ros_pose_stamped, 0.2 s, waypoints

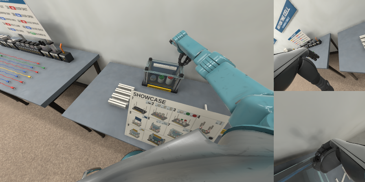R 576 -561 963, 0 0 -100, -14 -99 0, 20, tips 16 29 124, 24 64 125, 6 65 125. L 424 377 1212, 0 0 -100, -100 0 0, 96, tips 15 12 123, 21 -106 124, 4 -106 125. Base. Head -20 52. Camera 128 -26 1390, 58 -21 -79, -34 -94 0
right_pose: {position: {x: 0.5763, y: -0.5614, z: 0.9629}, orientation: {x: 0.998, y: -0.070, z: 0.001, w: 0.001}}
right_gripper: {position: 0.0202}
right_thumb: {thumb_x: 0.0160, thumb_y: 0.0292, thumb_z: 0.1240}
right_index: {index_x: 0.0242, index_y: 0.0641, index_z: 0.1254}
right_middle: {middle_x: 0.0061, middle_y: 0.0646, middle_z: 0.1246}
left_pose: {position: {x: 0.4240, y: 0.3770, z: 1.2124}, orientation: {x: 0.707, y: -0.707, z: 0.000, w: 0.002}}
left_gripper: {position: 0.0960}
left_thumb: {thumb_x: 0.0152, thumb_y: 0.0120, thumb_z: 0.1231}
left_index: {index_x: 0.0212, index_y: -0.1057, index_z: 0.1242}
left_middle: {middle_x: 0.0041, middle_y: -0.1062, middle_z: 0.1253}
base: {forward: 0.0000, left: 0.0000, turn_left: 0.000}
head: {pan: -0.347, tilt: 0.906}

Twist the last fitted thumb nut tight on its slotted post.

right_pose: {position: {x: 0.5757, y: -0.5613, z: 0.9633}, orientation: {x: 0.998, y: -0.063, z: 0.001, w: 0.001}}
right_gripper: {position: 0.0052}
right_thumb: {thumb_x: 0.0165, thumb_y: 0.0414, thumb_z: 0.1205}
right_index: {index_x: 0.0227, index_y: 0.0568, index_z: 0.1234}
right_middle: {middle_x: 0.0060, middle_y: 0.0595, middle_z: 0.1227}
left_pose: {position: {x: 0.4234, y: 0.3773, z: 1.2126}, orientation: {x: 0.707, y: -0.707, z: 0.000, w: 0.001}}
base: {forward: -0.0001, left: -0.0001, turn_left: 0.000}
